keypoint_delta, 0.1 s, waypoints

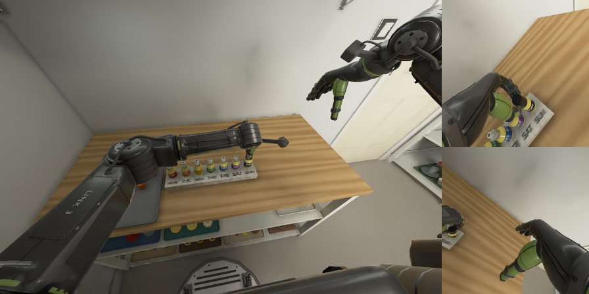R 317 240 418, 0 100 0, -15 0 99, 96, tips 15 -12 123, 21 106 124, 4 106 125, -13 107 122, -28 104 102. L 119 466 419, 3 100 3, -20 3 -98, 20, tips 15 -29 124, 23 -65 125, 6 -64 124, -10 -43 56, -22 -42 51. Base. Camera 1360, 0 71 70, 100 0 0

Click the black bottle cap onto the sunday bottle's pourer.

R499500500501500500501500500t500500500 L500505500499499496500499505t500504500i500497500m500497500r500500500l500500500 B500500500
